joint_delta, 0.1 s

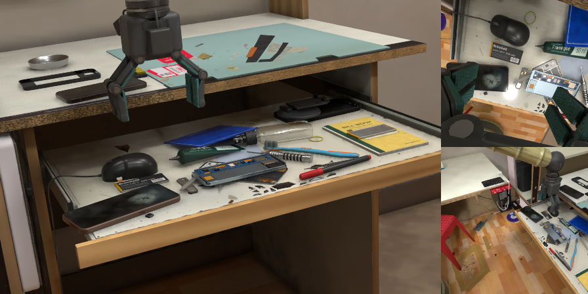R joints 114 22 -56 62 47 -67 -22, 707 -851 747, 0 0 -100, -72 -70 0, 109. Torso joints 426. Camera 227 70 1035, 36 -87 -33, -93 -36 -8

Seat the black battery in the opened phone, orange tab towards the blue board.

R476505503474513495510494
